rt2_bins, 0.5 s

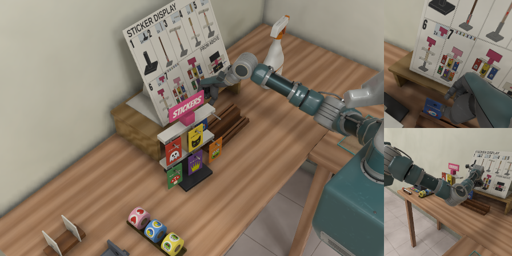R 707 -150 164, -4 34 -94, 100 9 -2, 4, tips 15 33 124, 15 61 125, 6 43 74, -10 40 66, -21 39 59. Base. Camera -74 661 1209, 50 -48 -72, -70 -72 -1

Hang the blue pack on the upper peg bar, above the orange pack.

0 129 128 121 127 130 128 244 128 128 128 128 128 128 128 128 128 128 128 128 128 128 128 128 128 128
